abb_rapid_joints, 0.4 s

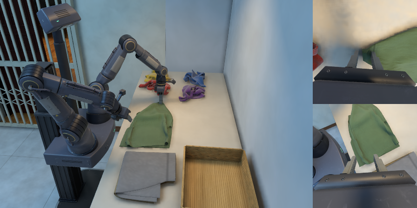R joints 10 -13 22 134 23 45 -74, 294 -85 196, 20 55 -81, 94 -34 0, 50. L joints 1 33 -36 96 11 50 -38, 435 388 29, 0 -14 -99, 0 -99 14, 35. Torso joints 434. Base. Camera 595 -1192 973, -10 85 -52, 99 11 -1
T_ROB_R: MoveAbsJ [9.6,-12.6,21.6,134.1,22.5,45.2,-74.1], vmax, fine, tool0;
T_ROB_R: g_MoveTo 49.6;
T_ROB_L: MoveAbsJ [1.3,33.1,-35.5,96.3,10.7,49.7,-37.6], vmax, fine, tool0;
T_ROB_L: g_MoveTo 34.9;
Set_torso [434.2];
Set_base [0.0,0.0,0.0];

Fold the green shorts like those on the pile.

T_ROB_R: MoveAbsJ [9.6,-12.6,21.6,134.1,22.5,45.2,-74.2], vmax, fine, tool0;
T_ROB_L: MoveAbsJ [-7.9,27.8,-41.1,95.7,5.2,55.0,-31.2], vmax, fine, tool0;
Set_base [0.0,0.1,0.0];
